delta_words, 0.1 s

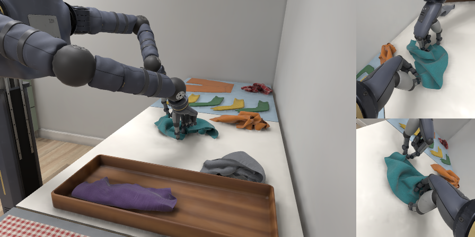R 24 386 902, 1 100 2, 38 -2 92, 22, tips 15 20 124, 15 71 125, 6 43 73, -10 40 65, -21 39 59. L -21 357 1037, -3 100 -8, -90 1 44, 0, tips 16 -40 123, 17 -55 124, 7 -45 63, -10 -43 56, -22 -42 51. Base. Camera 401, 1 34 94, 100 -4 0

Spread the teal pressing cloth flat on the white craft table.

R down 2 tipaway 0 close 21t501515497i502487497m500500498r500500497l500500498 L right 0t501488496i502513495m500500500r500500500l500500500 B500500500
